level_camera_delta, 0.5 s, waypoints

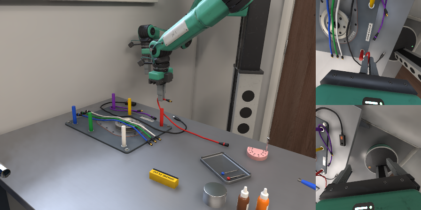R -47 351 1431, 5 99 -14, 8 14 99, 110. L 23 374 1062, 4 100 3, 58 -4 81, 5. Camera 500, 1 36 93, 100 -2 0

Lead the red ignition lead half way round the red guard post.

R500500500 L474537443498471501495
